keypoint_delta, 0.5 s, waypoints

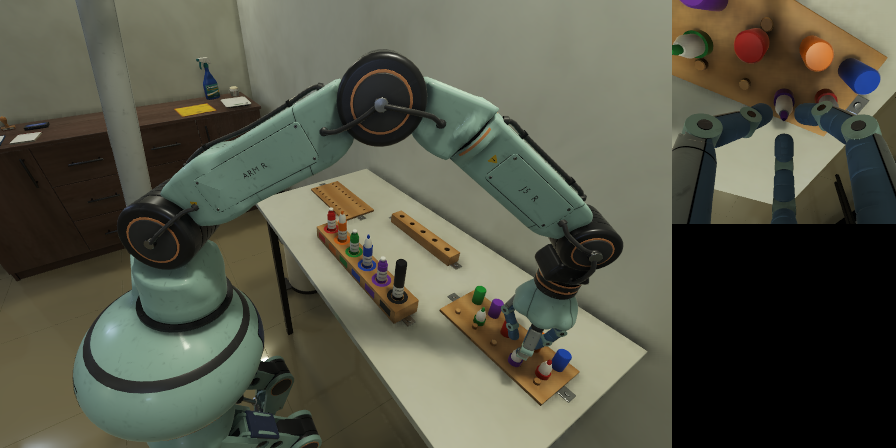R 342 539 366, 0 100 0, 44 0 -90, 24, tips 0 -20 147, 17 10 147, -17 10 146. Base. Camera 609, -1 58 82, 100 2 0

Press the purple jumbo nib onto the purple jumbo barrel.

R499536500499499504503499496t500500500i500500500m500500501 B500500500
